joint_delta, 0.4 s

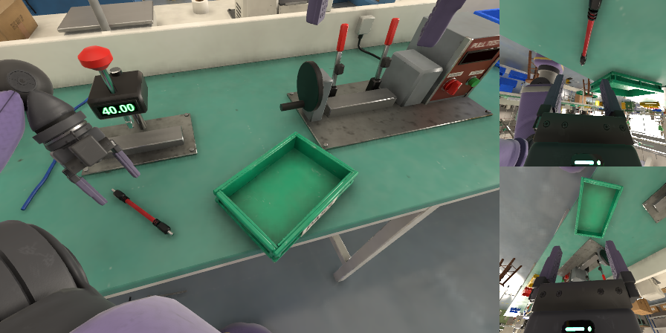R joints 136 -4 -82 55 -58 115 -111, 322 59 363, 0 0 -100, 0 100 0, 68. L joints -27 57 54 108 100 -115 -90, 199 348 98, -3 -50 -86, 100 -6 0, 56. Torso joints 305. Camera 119 41 421, 55 31 -78, 50 -87 0

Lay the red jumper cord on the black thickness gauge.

L400598460292516610306480
